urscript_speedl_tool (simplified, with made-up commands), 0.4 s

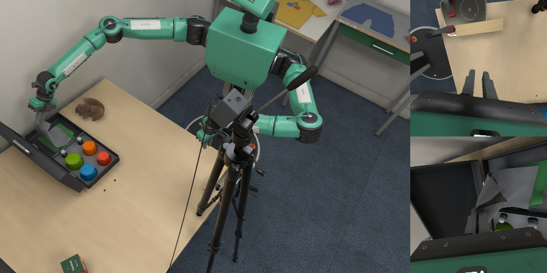R -644 1226 905, -31 84 -44, 49 54 69, 3. L 134 1196 809, -1 100 1, -77 0 -64, 16. Base. Camera 1418, 9 81 58, 99 -11 0

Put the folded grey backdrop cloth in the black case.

right: speedl(in_tool([0.005, -0.006, 0.070, 0.07, 0.04, 0.07]), a=5)
right: rq_move(252)
left: speedl(in_tool([0.000, 0.000, 0.000, 0.00, 0.00, 0.00]), a=5)
left: rq_move(218)
set_base([0.000, 0.000, 0.000])
